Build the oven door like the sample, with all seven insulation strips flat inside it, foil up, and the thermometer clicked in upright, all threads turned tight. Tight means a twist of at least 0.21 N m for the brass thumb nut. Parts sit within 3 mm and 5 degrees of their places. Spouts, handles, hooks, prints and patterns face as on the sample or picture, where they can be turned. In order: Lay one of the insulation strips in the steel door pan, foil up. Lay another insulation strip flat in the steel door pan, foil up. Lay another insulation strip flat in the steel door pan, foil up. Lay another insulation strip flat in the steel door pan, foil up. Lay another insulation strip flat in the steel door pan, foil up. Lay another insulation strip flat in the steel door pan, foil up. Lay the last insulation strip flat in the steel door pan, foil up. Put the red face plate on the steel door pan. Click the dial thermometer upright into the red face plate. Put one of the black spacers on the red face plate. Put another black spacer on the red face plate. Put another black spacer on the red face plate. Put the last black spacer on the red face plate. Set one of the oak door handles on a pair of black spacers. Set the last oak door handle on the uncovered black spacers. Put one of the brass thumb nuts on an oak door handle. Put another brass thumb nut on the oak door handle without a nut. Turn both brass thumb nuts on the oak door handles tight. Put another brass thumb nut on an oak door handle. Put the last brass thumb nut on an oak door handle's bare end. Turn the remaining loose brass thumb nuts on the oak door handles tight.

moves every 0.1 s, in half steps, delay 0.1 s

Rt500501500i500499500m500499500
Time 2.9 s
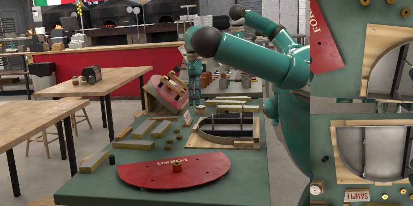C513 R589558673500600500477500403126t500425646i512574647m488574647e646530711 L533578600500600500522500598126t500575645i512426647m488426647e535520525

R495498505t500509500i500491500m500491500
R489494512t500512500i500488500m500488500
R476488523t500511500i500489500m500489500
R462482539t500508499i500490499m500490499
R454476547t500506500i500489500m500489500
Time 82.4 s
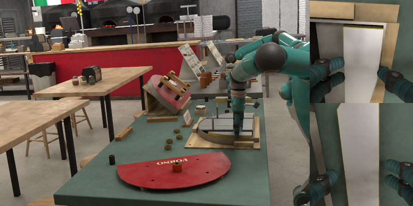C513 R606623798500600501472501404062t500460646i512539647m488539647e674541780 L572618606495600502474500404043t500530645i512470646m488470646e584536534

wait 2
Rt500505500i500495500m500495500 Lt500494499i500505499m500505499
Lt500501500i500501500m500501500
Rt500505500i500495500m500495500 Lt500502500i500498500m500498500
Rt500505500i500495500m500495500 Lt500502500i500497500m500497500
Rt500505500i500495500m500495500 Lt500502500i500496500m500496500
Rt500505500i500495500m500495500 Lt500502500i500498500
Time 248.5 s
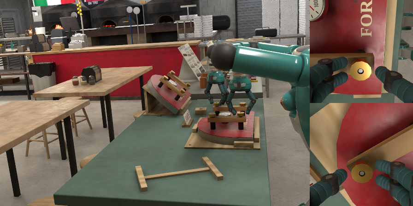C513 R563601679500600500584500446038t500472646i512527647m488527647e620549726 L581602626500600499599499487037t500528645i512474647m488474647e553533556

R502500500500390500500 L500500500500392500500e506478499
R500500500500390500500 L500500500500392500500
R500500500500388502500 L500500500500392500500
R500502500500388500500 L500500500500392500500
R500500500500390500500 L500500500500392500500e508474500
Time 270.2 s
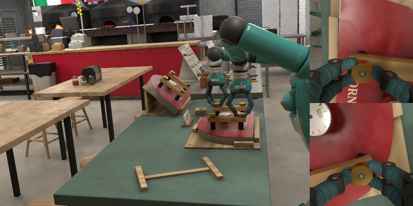C513 R563603679500600500419500559018t500481645i512515646m488515646e620554726 L581604625500600499405500530019t500522645i512485647m488486646e561515559

R498498502500600502500 L500498502500610500500t500479491i500520491
R498498502500600502500 L500500502500610500500t500476489i500522490m500519491
R498498502500600500500e502490500 L500498502502610500500t500473487i500524488m500521490
R498498502500600500500 L502498502502610500500t500472486i500525487m500522489
R498498502500600500500 L502498502500610500500i500525488
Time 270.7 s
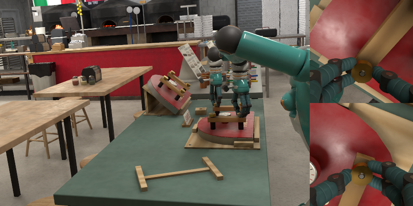C513 R563603679500600500499500600018t500481645i512515646m488516646e620553726 L580604625500600499477501597018t500521644i512486646m488486646e558522557

R500498502500600500500 L502498502500610500500e491520496
R500498502500598500500 L502498502500610500500
R500498502500598500500 L502498502500610500500
R500498502500600500500 L503498503500612500500e494516499
R500498502500600500500 L504498501500612498500
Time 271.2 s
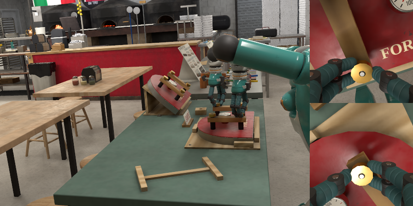C513 R563603679500600500584500554017t500481645i512516646m488516646e620553726 L580604625500600499578501563018t500521644i512486646m488486646e555529557

R500498502500600502500 L504498501500610498500
R500498502500600502500 L504498501500610500500
R500498502500598500500e500492500 L504498501500612500500e496514501
R500498502500598500500 L502498500498610500500
R500498502500600500500 L502498498498610500500
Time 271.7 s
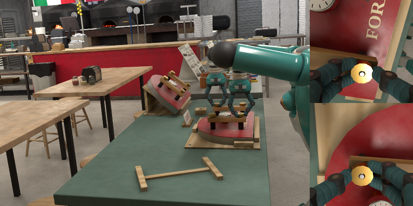C513 R563603679500600500597500475017t500481645i512515646m488516646e620552726 L580604626500600499597500475018t500521644i512486646m488486646e553533556

R500498500500600500500 L502498498500610500500
R500500500500600500500t500530485m500475489 L502498498500612498500e497514497
R500498498500590502500 L502498498500600498500
R498498498500572502500 L502498500500578500500
R495500495500546502500i500479490m500472488 L504498501500550500500
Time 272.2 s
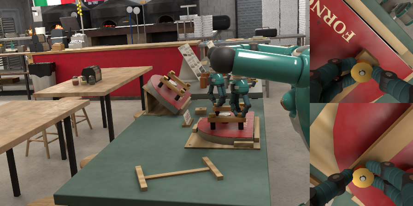C513 R564603680500600500544500410016t500482645i512512646m488519647e621551726 L580604626500600500536500407017t500521644i512485647m488487646e552538556

Ri500482491m500471487 L504498501498524500500t500473487i500526487m500520491
R491498496500506502500
hold
hold
L504498499500522498500
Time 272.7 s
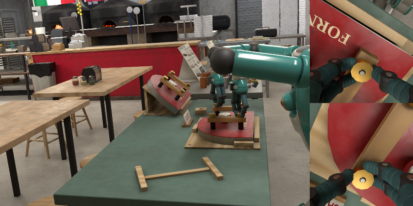C513 R564603680500600500531500405015t500483645i512510645m488519647e621551726 L580604626500600499522499402017t500521644i512485647m488487646e552539556

L504498499500542498500
L504498499500550500500
Rt500528485i500484492m500470486 L506498499500546500500
L504498499498530498500
L504498499498514498500
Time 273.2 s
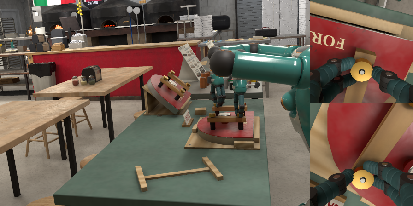C513 R564603680500600500531500405015t500483645i512510645m488519647e621551726 L580604626500600500490500401018t500521644i512484647m488488646e552540556

Li500528486m500519491
hold
Rt500522490i500488495m500476490
Rt500508497i500496498m500492497
R493496496t500499500i500501500m500501500
R493494496t500498500i500502500m500502500
R493494496500496502500t500497500i500502500m500502500 L506498499
R493492496500480500500t500496500i500503499m500503500 L506498499500504500500
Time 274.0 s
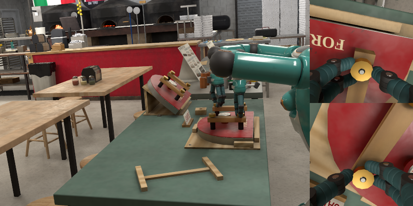C513 R564603680500600501531500405020t500480645i512513646m488522647e621551726 L580604626500600499487499401018t500521644i512484647m488488646e552541556

R493490494500460500500t500492500i500513499m500506499
R495492495498432502500t500494500i500515499
R500498498500408500500i500513500m500502500e500496500
R504502501500400500500i500505500 Le502494502
R502502500500402500500i500499501m500499500
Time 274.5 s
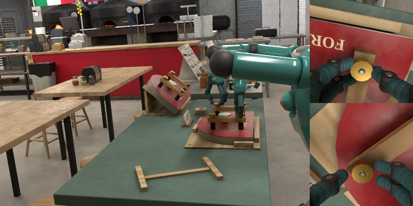C513 R563602679500600500571500430037t500473645i512528646m488528646e620551726 L580604626500600499487499401018t500521644i512484647m488488646e552541556

R502506500500420500500
R500508498500442500500
R500504498500468500500
hold
R502500500500498500500 Li500529485m500518491
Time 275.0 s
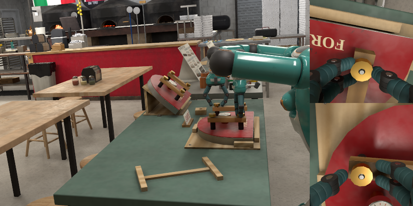C513 R563603679500600500599500487036t500473645i512527647m488527647e620552726 L580604626500600499487499401018t500521644i512484647m488488646e552540556

hold
hold
Rt500503501i500496500m500496500
Rt500504501i500495500m500495500
Rt500504500i500495500m500495500
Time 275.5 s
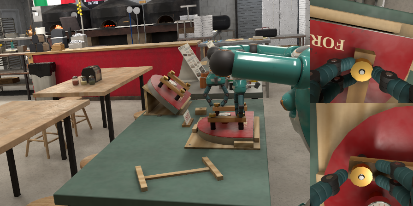C513 R563603679500600500599500487033t500474645i512525647m488525647e620552726 L580604626500600499487499401018t500521644i512484647m488488646e552540556

Rt500505500i500495500m500495500
Rt500506500i500495500m500495500
Rt500501500i500495500m500495500
Rt500499500i500495500m500495500
Ri500495500m500500499
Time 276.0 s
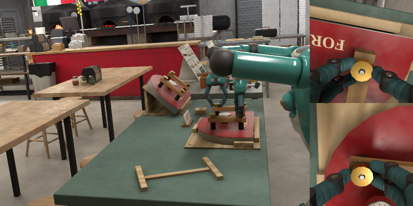C513 R563603679500600500599500487023t500478646i512518647m488518647e620552726 L580604626500600499487499401018t500521644i512484647m488488646e552540556

Rt500514495i500492497m500492497
Rt500526489i500485493m500484493
R500500500500504500500t500527488i500483492m500482493
R502498500500524500500t500523490i500485494m500483494
R502498500500546500500t500525488i500483492m500481492
R502498500500556500500t500528486i500481491m500478491
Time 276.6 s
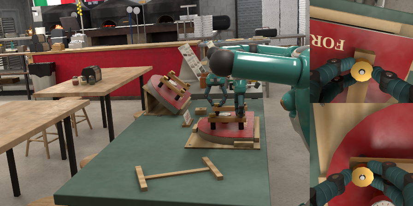C513 R563603679500600500596500471019t500481645i512515646m488518646e620552726 L580604626500600499487499401018t500521644i512485647m488488646e552540556

R500498498500554500500t500530484i500479490m500475489
R499498494500532502500i500482492m500474489
R497498493500512502500i500484493m500473488
Rt500528485
hold
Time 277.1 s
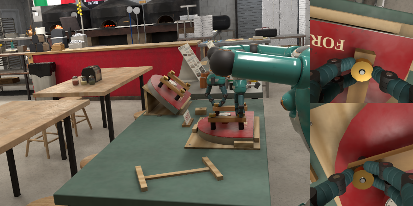C513 R563603680500600500585500448015t500483644i512511645m488519646e621552726 L580604626500600499487499401018t500521644i512485646m488488646e552540556

Rt500522490i500489495m500478492 Lt500479491i500523489m500513494
Rt500508497i500496498m500492498 Lt500493498i500508497m500505498
R497496493t500499500i500501500m500501500 L504496501t500501500i500499500m500499500
Rt500498500i500502500m500502500 Lt500502500i500498500m500498500
R497494493t500497500i500502500m500503500 L504494499t500502500i500497500m500496500
R497490495t500497500i500503500m500504500 L502490498t500503500i500496500m500496500
R498482498t500487500i500516500m500511500 L502480498t500513500i500485500m500482500
R500466502t500479500i500528499m500518500 L498464498500492500500t500521501i500478500m500471499
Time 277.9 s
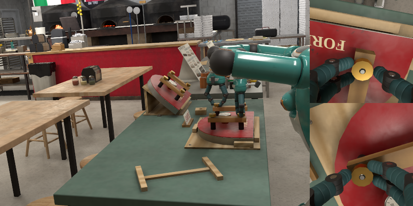C513 R563602679500600500585500448024t500478645i512517646m488523647e620552726 L581603626500600499486499401026t500525645i512481647m488483647e552539556

R501448506t500475501i500532500m500523500 L497446495500484500500t500524501i500474500m500469499
R505432515t500483500i500520500m500517500 L495434487500470500500t500515500m500481499
R509420525 L493426478500456500500t500506499m500493500e511446470
R512420540i500501501 L488422460500444500500
R515424553 L485422447500438500500t500499500
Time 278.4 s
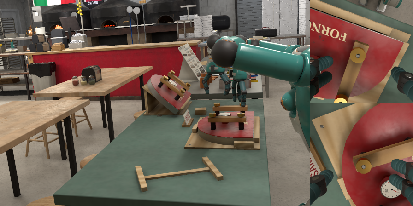C513 R564587682500600500585500448078t500452645i512548646m488547647e622545726 L580588623500600499507499400080t500550645i512453647m488452646e554530552

R518438564 L483436439500442498500
R519448570 L481450438500448500500
R516460563i500500499 L482464443498460500500
R515470553e533478508 L486474452498472500500e514482448
R510484537e528478504 L490484463498484500500
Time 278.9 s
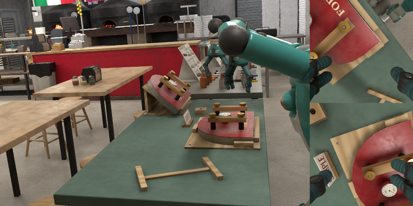C513 R569570700500600499585500448079t500451645i512548647m488548647e633537730 L575571606501600500556500417080t500549645i512452647m488452646e558520532

R507490522e518484502 L493490476498494500500
L496494489500498500500
hold
hold
hold
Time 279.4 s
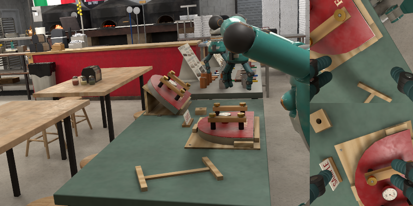C513 R571568704500600500585500448079t500451645i512548646m488548647e636535730 L574569602501600500561499420080t500549645i512452647m488452646e559519528

hold
hold
hold
R500500502
hold
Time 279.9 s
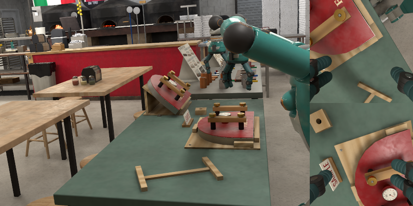C513 R571568704500600500585500448079t500451645i512548646m488548647e636535730 L574569602501600500561499420080t500549645i512452647m488452646e559519528

hold
hold
hold
hold
hold
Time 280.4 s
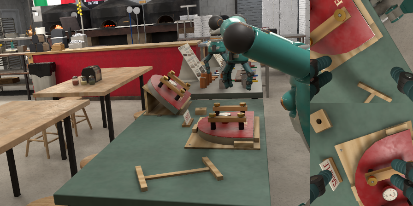C513 R570568704500600500585500448079t500451645i512548646m488548647e636535730 L574569602501600500561499420080t500549645i512452647m488452646e559519528

done
